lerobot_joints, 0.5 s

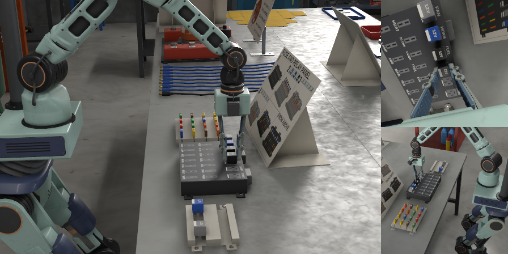R joints 18 40 19 98 -17 45 -81, 544 -40 875, -1 0 -100, 100 -1 -1, 27. Torso joints 351. Base. Camera 387 -1618 1558, 2 93 -36, 100 -4 -3
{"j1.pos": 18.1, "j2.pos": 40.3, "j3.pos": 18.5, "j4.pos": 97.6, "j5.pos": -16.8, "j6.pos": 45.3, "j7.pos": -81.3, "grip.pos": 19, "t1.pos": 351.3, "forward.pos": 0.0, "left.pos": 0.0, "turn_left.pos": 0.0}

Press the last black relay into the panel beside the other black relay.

{"j1.pos": 18.1, "j2.pos": 40.3, "j3.pos": 18.6, "j4.pos": 97.3, "j5.pos": -16.8, "j6.pos": 45.6, "j7.pos": -81.4, "grip.pos": 32, "t1.pos": 351.5, "forward.pos": 0.0, "left.pos": 0.0, "turn_left.pos": 0.0}
